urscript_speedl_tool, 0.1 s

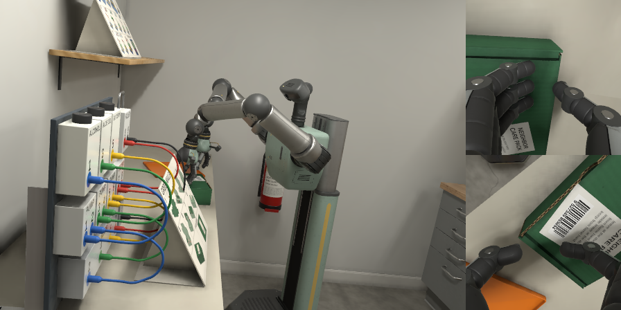R -89 495 1896, 1 100 -1, -43 0 -90, 38, tips 0 -31 129, 23 102 130, 0 25 130, -23 98 133. L -155 508 1714, -14 99 -4, -96 -14 -25, 20, tips 0 20 145, 23 -18 147, 0 -18 147, -23 -18 147. Base. Camera 1451, 3 21 98, 99 -13 0

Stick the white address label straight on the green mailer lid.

speedl(in_tool([-0.001, 0.015, 0.033, 0.00, 0.00, 0.00]), a=5) # right
rq_move(181) # right
set_thumb([0.000, 0.011, 0.005]) # right
set_index([0.000, 0.000, 0.000]) # right
set_middle([0.000, 0.000, 0.000]) # right
set_ring([0.000, 0.000, 0.000]) # right
speedl(in_tool([0.000, 0.000, 0.000, 0.00, 0.00, 0.00]), a=5) # left
rq_move(204) # left
set_thumb([0.000, 0.000, 0.000]) # left
set_index([0.000, 0.000, 0.000]) # left
set_middle([0.000, 0.000, 0.000]) # left
set_ring([0.000, 0.000, 0.000]) # left
set_base([0.000, 0.000, 0.00])
